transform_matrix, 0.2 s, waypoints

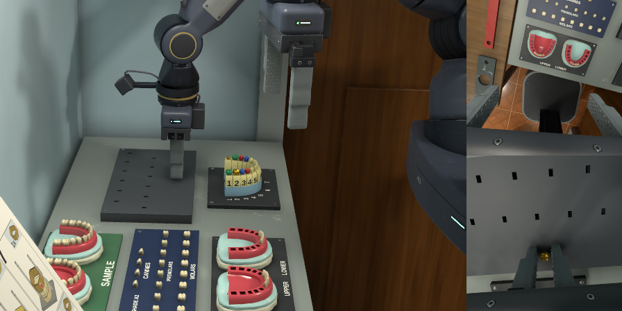R 533 -253 31, 0 0 -100, -17 -99 0, 17. L 451 96 275, 0 0 -100, 0 -100 0, 110. Base. Camera 686 934 580, -19 -90 -40, -98 19 4
right matrix: 0.986 -0.168 -0.001 0.533 -0.168 -0.986 0.000 -0.253 -0.001 0.001 -1.000 0.031; gripper: 0.017
left matrix: 1.000 0.000 -0.002 0.451 0.000 -1.000 0.001 0.096 -0.002 -0.001 -1.000 0.275; gripper: 0.110
base: 0.000 0.000 0.000

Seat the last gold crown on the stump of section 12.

right matrix: 0.986 -0.167 -0.001 0.533 -0.167 -0.986 -0.001 -0.253 0.000 0.001 -1.000 0.031; gripper: 0.013
